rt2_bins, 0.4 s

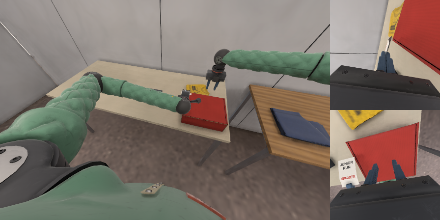R 830 -100 232, 0 -1 -100, 3 -100 1, 40. L 750 59 199, 93 3 -37, -37 -2 -93, 0. Base. Head 17 49. Camera 141 23 717, 62 19 -76, 29 -96 0

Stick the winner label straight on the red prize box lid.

0 128 128 128 128 128 128 163 123 70 121 128 117 127 250 128 128 128 128 128
